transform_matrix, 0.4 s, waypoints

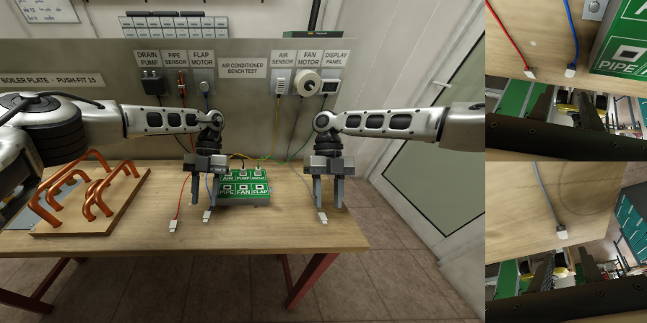R 384 -234 942, -64 4 -77, -6 -100 0, 41. L 402 87 943, -63 9 -77, -15 -99 1, 41. Base. Head -2 38. Camera 126 -3 1286, 79 -3 -62, -4 -100 0
right matrix: 0.766 -0.059 -0.640 0.384 -0.044 -0.998 0.040 -0.234 -0.641 -0.003 -0.767 0.942; gripper: 0.041
left matrix: 0.759 -0.147 -0.635 0.402 -0.117 -0.989 0.090 0.087 -0.641 0.006 -0.768 0.943; gripper: 0.041
base: 0.000 0.000 0.000
head: -0.035 0.664

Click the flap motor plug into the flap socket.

right matrix: 0.767 -0.059 -0.639 0.384 -0.044 -0.998 0.039 -0.234 -0.640 -0.002 -0.768 0.942
left matrix: 0.754 -0.139 -0.642 0.400 -0.104 -0.990 0.091 0.086 -0.648 -0.002 -0.761 0.912; gripper: 0.031
